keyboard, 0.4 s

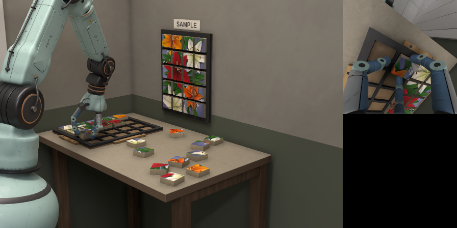R -302 510 1670, -23 97 1, -65 -16 74, 51, tips 0 -31 146, 31 16 146, -31 16 146. Base. Camera 542, 0 26 97, 100 1 0

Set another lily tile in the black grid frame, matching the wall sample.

> d1 f5 s1 l6 x14 thumb 0 -3 0 index 2 1 1 middle -2 1 1
